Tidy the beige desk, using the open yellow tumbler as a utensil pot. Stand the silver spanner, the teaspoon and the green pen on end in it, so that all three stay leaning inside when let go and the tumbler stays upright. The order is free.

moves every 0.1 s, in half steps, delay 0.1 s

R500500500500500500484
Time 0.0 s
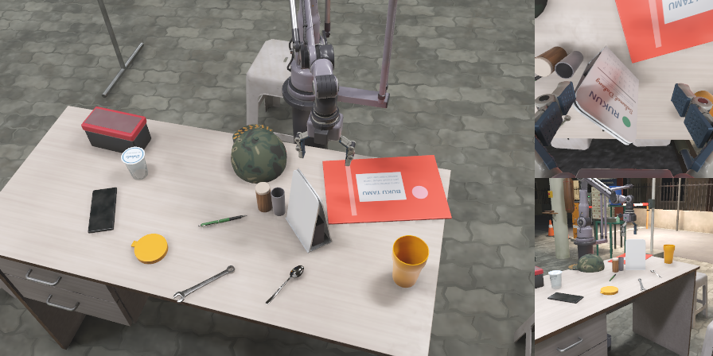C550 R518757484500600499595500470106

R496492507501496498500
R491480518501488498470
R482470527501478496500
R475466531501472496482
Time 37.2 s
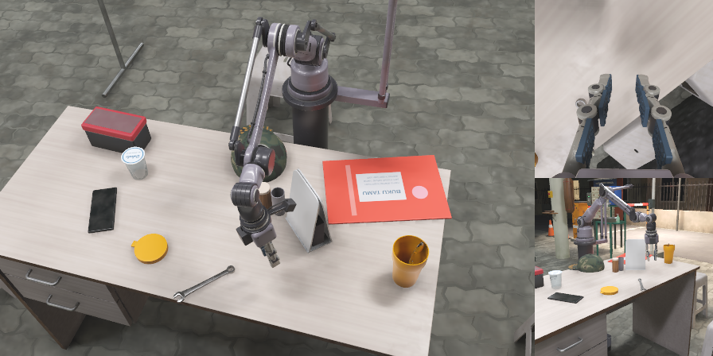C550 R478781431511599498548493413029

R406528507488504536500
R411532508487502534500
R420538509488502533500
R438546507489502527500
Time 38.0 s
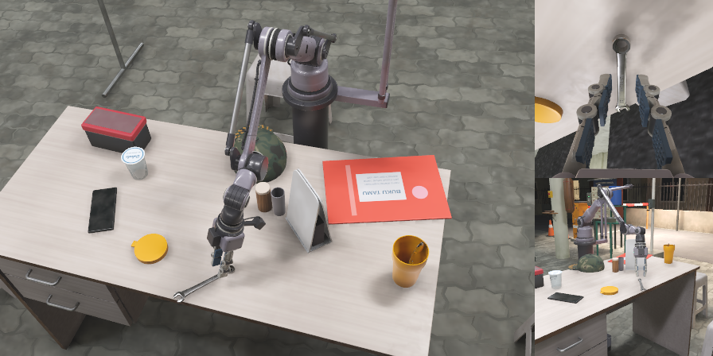C550 R448797434471594484547500412029

hold
hold
hold
R501508503500498500500
R502518504
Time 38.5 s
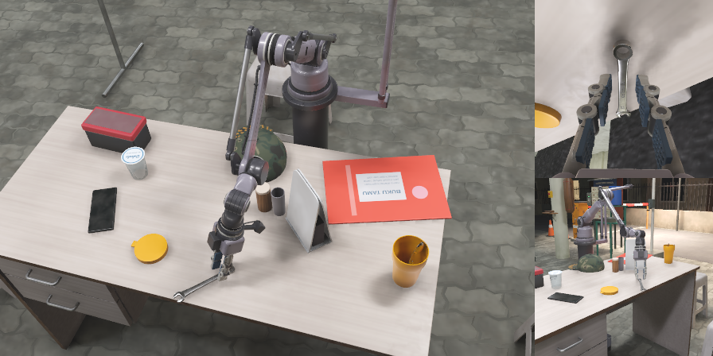C550 R447800434470594484548500412029

R502520504500498500500
R502518501
R500512500
R500508500
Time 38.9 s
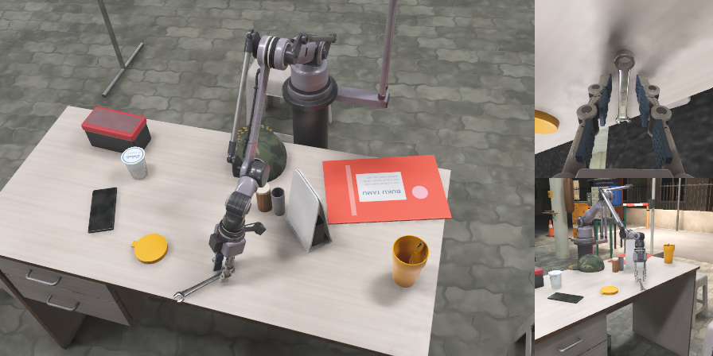C550 R448804435470594484549500413029

R500506500500500500490
R500506500500500500490
R500506500500500500490
R498506499500500500490
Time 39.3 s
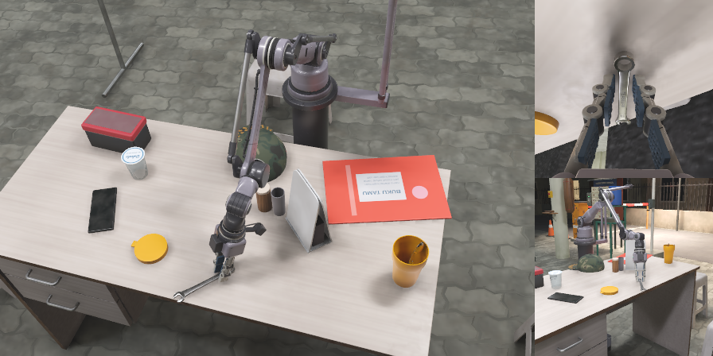C550 R448804435470594483549500413018

R498506499500500500491
R498506499500500500494
R498502499500500500494
R501486498501500498494
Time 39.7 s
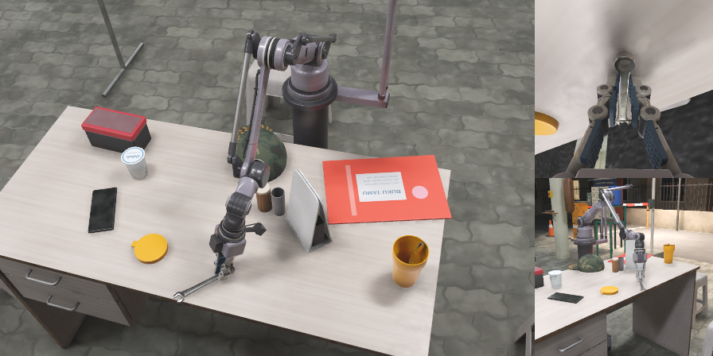C550 R448804435470594483549500413012

R506466499
R521442497503502492500
R541428496506502484500
R564424497508504477500
